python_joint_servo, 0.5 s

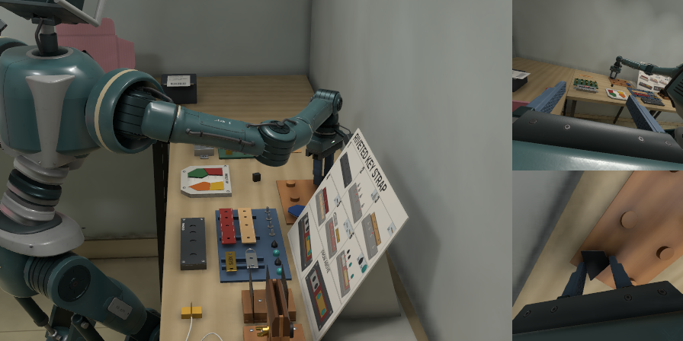R joints 67 47 -62 64 -108 92 101, 555 -393 28, -1 1 -100, -100 -3 1, 42. L joints -20 39 61 117 131 -85 132, 307 377 263, 55 -83 -7, -83 -56 3, 110. Torso joints 319. Base. Camera -1020 -1356 882, 73 55 -41, 60 -80 1
right.servo_j([1.161, 0.817, -1.089, 1.116, -1.886, 1.608, 1.765])
right.gripper.move(0.042)
left.servo_j([-0.357, 0.688, 1.057, 2.044, 2.291, -1.481, 2.311])
left.gripper.move(0.110)
torso.move(0.319)
base.move(0.000, 0.000, 0.000)

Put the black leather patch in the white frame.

right.servo_j([1.192, 0.826, -1.082, 1.134, -1.878, 1.649, 1.773])
right.gripper.move(0.037)
